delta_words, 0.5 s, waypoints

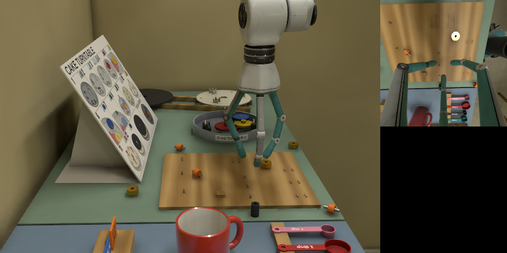R 133 384 851, 1 100 1, 86 0 -51, 42, tips 0 -27 199, 24 14 199, -24 14 200. Base. Camera 459, 0 35 94, 100 1 0

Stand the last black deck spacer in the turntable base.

R left 14 down 16 near 110 tipaway 0 open 1t500500500i500500500m500500500 B500500500
